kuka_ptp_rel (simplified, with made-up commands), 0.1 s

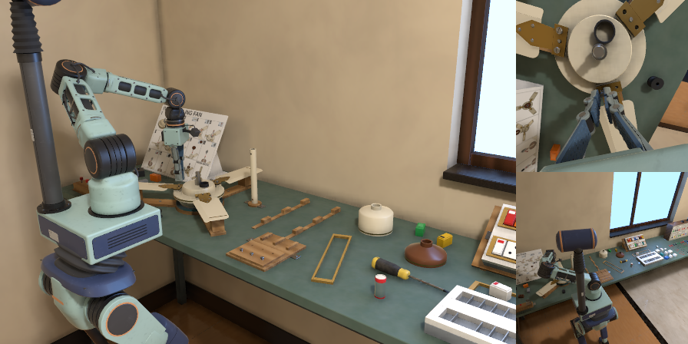R joints -82 60 -78 109 64 71 41, 432 229 108, 0 0 -100, -87 -50 0, 10. Torso joints 321. Base. Camera -651 -1167 689, 69 65 -31, 67 -74 -3

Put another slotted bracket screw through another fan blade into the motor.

PTP_REL {A1 0.18, A2 0.15, A3 0.30, A4 -0.03, A5 0.19, A6 -0.21, A7 -0.07}
GRIP(7.8)
